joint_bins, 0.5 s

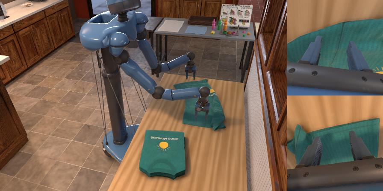R joints -2 39 67 0 -106 -88, 650 -197 894, 0 0 -100, -100 1 0, 60. L joints 22 15 100 2 -111 -111, 496 377 860, 6 0 -100, 100 1 6, 55. Torso joints 662. Base. Camera 686 -1541 2034, -27 77 -58, 95 30 -4

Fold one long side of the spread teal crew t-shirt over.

125 123 125 128 136 131 162 128 163 75 126 142 121 157 128 128 128 128
